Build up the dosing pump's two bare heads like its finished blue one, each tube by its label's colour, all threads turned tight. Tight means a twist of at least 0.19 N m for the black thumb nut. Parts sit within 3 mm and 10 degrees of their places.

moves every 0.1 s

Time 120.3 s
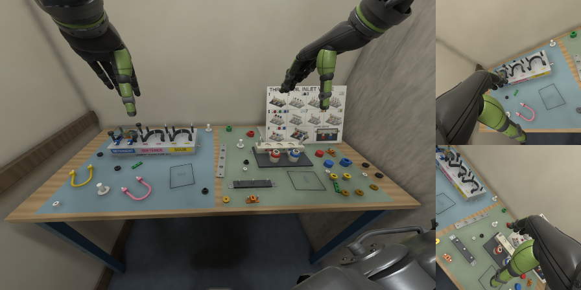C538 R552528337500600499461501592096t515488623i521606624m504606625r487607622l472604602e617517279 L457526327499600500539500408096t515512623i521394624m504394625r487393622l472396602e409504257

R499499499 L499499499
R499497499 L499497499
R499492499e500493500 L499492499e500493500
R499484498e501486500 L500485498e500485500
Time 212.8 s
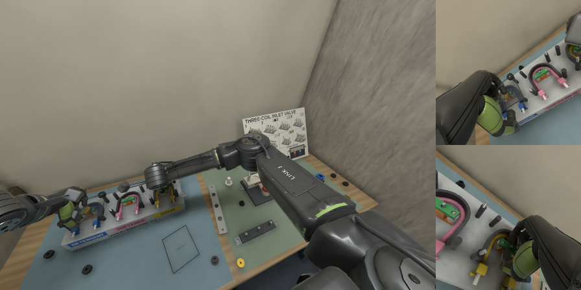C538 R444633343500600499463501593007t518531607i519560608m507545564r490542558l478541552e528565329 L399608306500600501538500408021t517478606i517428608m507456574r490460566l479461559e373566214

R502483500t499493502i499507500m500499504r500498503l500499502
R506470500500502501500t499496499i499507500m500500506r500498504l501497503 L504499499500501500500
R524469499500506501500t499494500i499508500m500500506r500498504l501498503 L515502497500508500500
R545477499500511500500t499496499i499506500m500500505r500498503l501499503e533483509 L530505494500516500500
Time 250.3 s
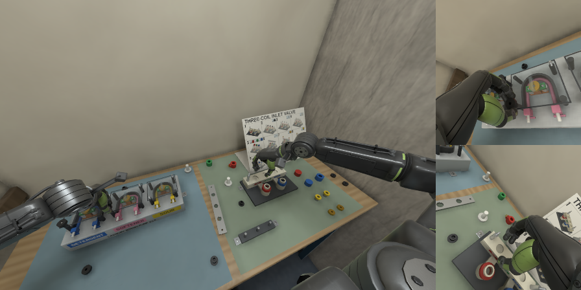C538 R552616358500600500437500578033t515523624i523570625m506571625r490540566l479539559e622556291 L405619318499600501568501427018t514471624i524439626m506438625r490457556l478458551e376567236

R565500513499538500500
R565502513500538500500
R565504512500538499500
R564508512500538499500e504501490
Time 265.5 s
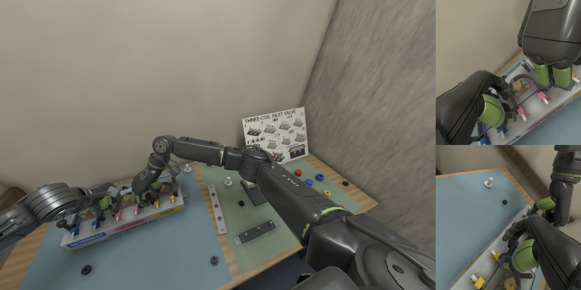C538 R441621325500600500423500436026t515527624i524568626m506567626r490541566l478540560e530576327 L409620320499600499527500404027t515474624i524433625m506432625r490460566l479461560e375570229

R489499526 L472499501
R479499524 L469500491
R477500518m499494498 L475500485t498498500i500499500
R486499501 L496500486
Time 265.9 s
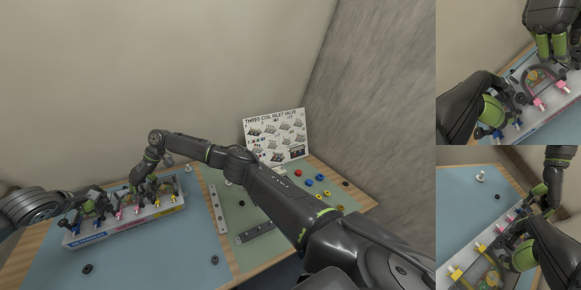C538 R433621333500600499423500436027t515526625i524568626m506568625r490541566l478540560e520573323 L399620316500600499527500404027t515475624i524433625m506433625r490460566l479461560e375568223

R499498483 L517498489
R514498475 L531497498
R524498474e529506510 L535498508i500501500
R524499482 L527499513i500506499
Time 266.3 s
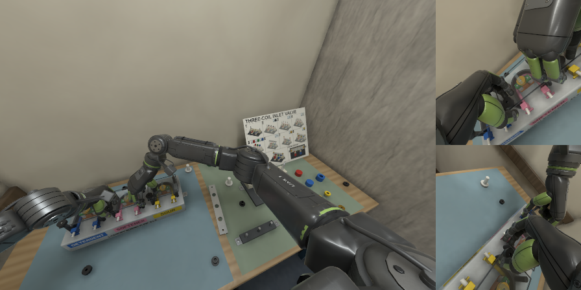C538 R438621324500600500423500436028t514525625i524568626m506567625r490541566l478540560e527576325 L410620317499600500527500404029t515474625i524431625m506429626r490460566l479461560e375570225

R518499499t502503499 L510500513
R504499515 L487500508
R489499525 L472499501
R480499524 L470499492
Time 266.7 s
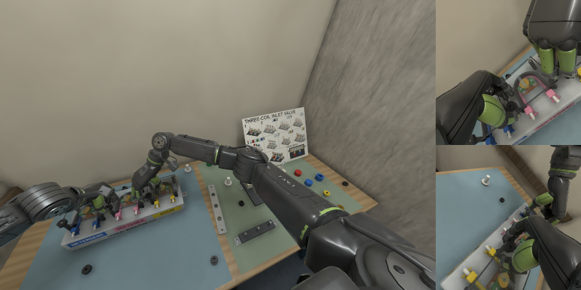C538 R437621331500600499423499436029t515526624i524569626m507572626r490541566l478540560e526575326 L403620320500600499527499404030t518477625i524433625m506433625r490460566l479461560e375570228

R478500518 L476499485t497498499
R486500501m500497499 L496499485
R498498483 L517498489
R513498475 L530498499
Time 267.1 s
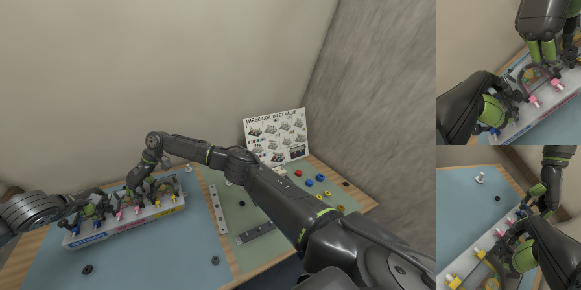C538 R433621329500600500423500436028t512524624i524568626m506567625r490541566l478540560e521574323 L403620314499600500528500404028t515474624i523429626m506433625r490460566l479461560e375569221

R524498474e530506510 L535498508i500501500e504504523
R525499482 L528499513
R519499499m500501500 L510499513
R504499515 L487499509
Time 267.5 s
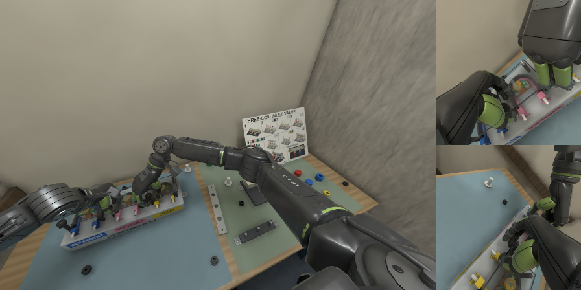C538 R441621325500600500423500436027t515526624i524568626m506568625r490541566l478540560e530576327 L409620320499600499527500404027t515474624i523433625m506432625r490460566l479461560e375571229

R489499525 L472499501
R479499524m500499500 L470499491
R478500518m499493499 L475500485
R486500501 L496500486
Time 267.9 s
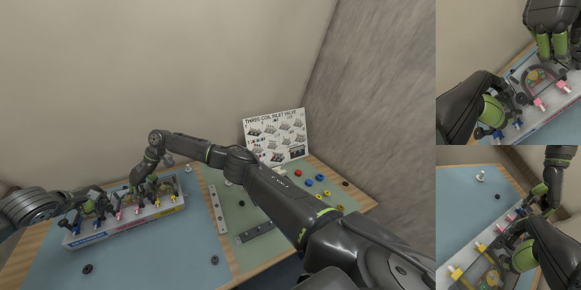C538 R433621334500600499423500436027t515526624i524568626m506568625r490541566l478540560e520573323 L399621316500600499527500404027t515475624i523433625m506433625r490460566l479461560e375569223

R498498483m500499500 L517499489
R513498475 L531497498
R524498474e530507510 L535497508
R525499482e526505508 L528499513i501506499
